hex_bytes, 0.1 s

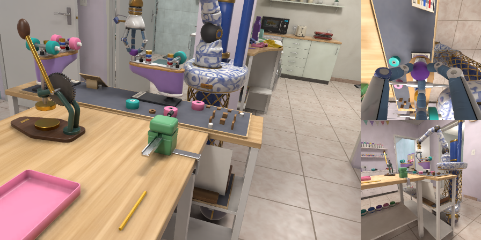R -190 232 1337, 0 100 -1, 72 1 70, 33, tips 0 -26 146, 21 10 146, -20 14 147. Base. Camera 1246, 4 39 92, 100 -10 0

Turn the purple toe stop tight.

7FD8047FF8007FB809DE1800800800800800800800800800800800800
